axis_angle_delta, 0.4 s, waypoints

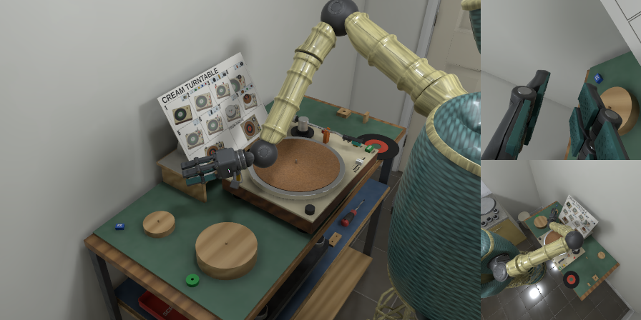R 785 16 193, 80 57 -19, 1 -33 -94, 34. Base. Camera 164 891 1042, 36 -71 -60, -89 -45 -1

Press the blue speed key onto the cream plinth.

position: 5.8 4.9 -3.4; rotation: -0.79 0.02 0.61 44.7
base: 0.1 0.0 0.0
